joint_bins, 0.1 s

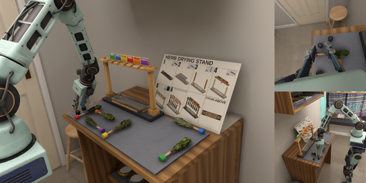R joints -13 43 18 109 51 28 -120, 423 371 69, -8 57 -82, 99 15 1, 36. Torso joints 447. Base. Camera -26 -653 529, 60 72 -36, 74 -67 -10

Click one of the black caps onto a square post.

127 131 130 127 129 125 127 67 128 128 128 128
